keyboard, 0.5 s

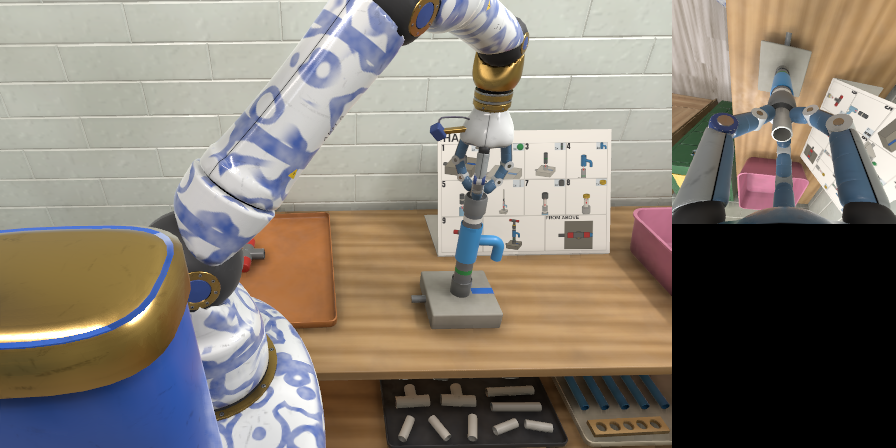R 254 399 737, 1 100 0, 32 -1 95, 20, tips 0 -20 147, 14 8 145, -16 9 146. Base. Camera 1442, -1 54 84, 100 1 0

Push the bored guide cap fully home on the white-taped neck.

> d2 s5 z2 index 7 2 5
